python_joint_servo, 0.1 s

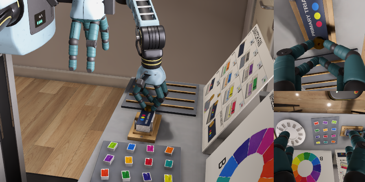R joints 140 79 -110 115 -69 112 129, 365 -348 320, 0 0 -100, 0 100 0, 112, tips 19 -66 131, 19 66 131, -19 66 131, -19 -66 131. L joints 91 -4 -108 68 -84 77 -125, 473 -58 60, 2 8 -100, -96 27 0, 16, tips 19 15 129, 19 -17 131, -19 -5 126, -19 4 126. Torso joints 636. Base. Camera 579 -1092 611, -13 89 -44, 99 16 3
right.servo_j([2.440, 1.374, -1.924, 2.006, -1.199, 1.951, 2.245])
right.gripper.move(0.112)
right.move_thumb(0.019, -0.066, 0.131)
right.move_index(0.019, 0.066, 0.131)
right.move_middle(-0.019, 0.066, 0.131)
right.move_ring(-0.019, -0.066, 0.131)
left.servo_j([1.596, -0.066, -1.891, 1.188, -1.473, 1.352, -2.177])
left.gripper.move(0.016)
left.move_thumb(0.019, 0.015, 0.129)
left.move_index(0.019, -0.017, 0.131)
left.move_middle(-0.019, -0.005, 0.126)
left.move_ring(-0.019, 0.004, 0.126)
torso.move(0.636)
base.move(0.000, 0.000, 0.000)

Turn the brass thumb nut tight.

right.servo_j([2.439, 1.374, -1.924, 2.005, -1.199, 1.951, 2.244])
left.servo_j([1.594, -0.068, -1.890, 1.185, -1.482, 1.348, -2.278])
left.gripper.move(0.001)
left.move_thumb(0.018, -0.014, 0.112)
left.move_index(0.019, 0.029, 0.095)
left.move_middle(-0.019, 0.026, 0.101)
left.move_ring(-0.019, -0.027, 0.101)
